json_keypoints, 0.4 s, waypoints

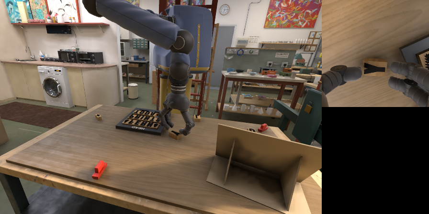R 754 -309 926, 0 0 -100, -84 -54 0, 47, tips 0 -35 159, 15 34 161, -15 34 160. Base. Camera 1318 -523 1266, -90 23 -36, 24 97 3
{"arm": {"points": [754.3, -309.7, 1046.0, 782.5, -291.4, 926.0, 726.3, -327.4, 925.9], "thumb": [0.0, -35.0, 159.2], "index": [15.2, 34.2, 160.6], "middle": [-15.2, 34.2, 160.4]}, "base": [0.0, 0.0, 0.000]}

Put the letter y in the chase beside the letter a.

{"arm": {"points": [756.1, -308.6, 1035.4, 782.1, -292.5, 915.2, 729.5, -326.1, 915.6], "thumb": [0.0, -32.0, 159.2], "index": [15.2, 31.2, 160.6], "middle": [-15.2, 30.2, 160.4]}}
